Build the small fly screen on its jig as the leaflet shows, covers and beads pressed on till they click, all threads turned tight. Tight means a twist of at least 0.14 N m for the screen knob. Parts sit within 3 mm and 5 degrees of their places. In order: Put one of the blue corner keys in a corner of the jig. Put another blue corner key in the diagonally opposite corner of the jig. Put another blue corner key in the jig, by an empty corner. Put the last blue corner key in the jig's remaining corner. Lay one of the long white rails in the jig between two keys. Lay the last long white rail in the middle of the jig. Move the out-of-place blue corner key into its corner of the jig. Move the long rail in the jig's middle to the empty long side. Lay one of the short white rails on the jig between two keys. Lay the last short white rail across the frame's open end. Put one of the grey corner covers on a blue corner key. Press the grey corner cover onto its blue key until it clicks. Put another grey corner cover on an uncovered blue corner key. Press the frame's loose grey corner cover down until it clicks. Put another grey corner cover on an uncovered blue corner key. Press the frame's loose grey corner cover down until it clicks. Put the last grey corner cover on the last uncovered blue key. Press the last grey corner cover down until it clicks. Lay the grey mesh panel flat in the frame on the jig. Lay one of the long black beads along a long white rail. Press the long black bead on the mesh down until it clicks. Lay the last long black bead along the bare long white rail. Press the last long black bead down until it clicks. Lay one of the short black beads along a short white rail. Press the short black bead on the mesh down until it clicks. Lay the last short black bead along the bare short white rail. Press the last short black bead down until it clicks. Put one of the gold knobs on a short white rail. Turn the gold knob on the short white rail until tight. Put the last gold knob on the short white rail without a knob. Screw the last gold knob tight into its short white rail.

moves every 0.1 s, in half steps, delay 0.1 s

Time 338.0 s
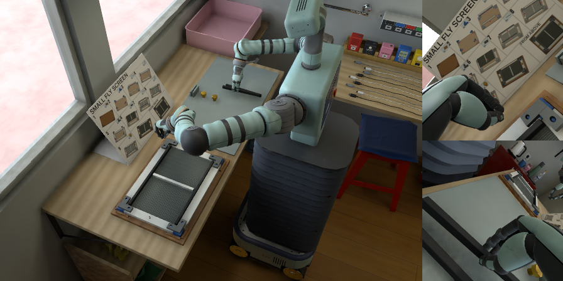C548 R533831634500600500462500407005t512529604i519546606m503547605e611785662 L451811538492600504590509458000t512465604i518458605m504459605e489734462

R450470416i497489496e430516482 L500498498
R448486408e424522472
R448494408498500498500e424522466
R448494408e422520458
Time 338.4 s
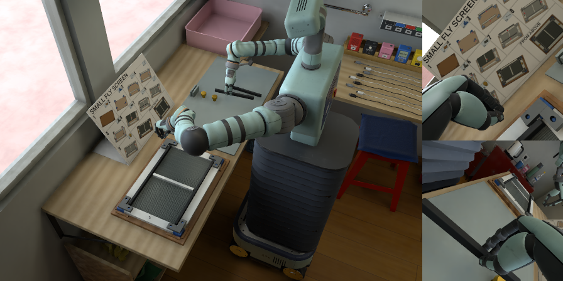C548 R522823616500600500463500407005t512529604i519545606m503547605e597787659 L451812538492600504590509458000t512465604i518458605m504459605e489734462

R448496408
R448496408
R448496408
R446496410
